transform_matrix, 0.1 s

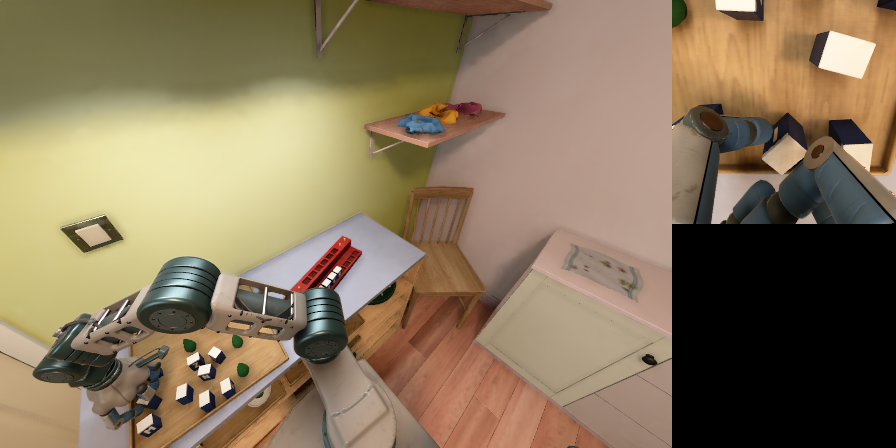R 463 380 856, 0 0 -100, -68 73 0, 32, tips 0 -26 157, -23 0 98, 0 24 157, -21 0 125. Base. Camera 7 109 1576, 61 -50 -62, -64 -77 0
matrix: -0.735 -0.678 0.001 0.463 -0.678 0.735 0.000 0.380 -0.001 -0.001 -1.000 0.856; gripper: 0.032; thumb: 0.000 -0.026 0.157; index: -0.023 0.000 0.098; middle: 0.000 0.024 0.157; ring: -0.021 0.000 0.125
base: 0.000 0.000 0.000

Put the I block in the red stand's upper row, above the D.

matrix: -0.735 -0.678 0.003 0.463 -0.678 0.735 0.002 0.380 -0.003 0.000 -1.000 0.852; thumb: 0.000 -0.027 0.157; ring: -0.021 0.000 0.124
